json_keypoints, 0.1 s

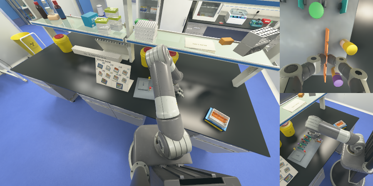R 543 -198 47, -1 -10 -100, -15 -98 10, 0, tips 0 -12 176, 30 125 157, 0 9 179, -30 124 157. Base. Camera 11 154 892, 55 -2 -83, -4 -100 0
{"arm": {"points": [544.3, -185.8, 165.9, 544.1, -187.7, 45.5, 541.0, -207.4, 47.5], "thumb": [0.0, -12.2, 176.4], "index": [30.3, 124.7, 157.0], "middle": [0.0, 9.5, 179.2], "ring": [-30.3, 124.3, 157.1]}, "base": [0.0, 0.0, 0.000]}

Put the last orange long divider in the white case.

{"arm": {"points": [544.4, -185.8, 175.8, 544.2, -187.7, 55.4, 541.1, -207.4, 57.4], "thumb": [0.0, -1.2, 170.4], "index": [30.3, 117.7, 163.0], "middle": [0.0, -10.5, 168.2], "ring": [-30.3, 117.3, 163.1]}}
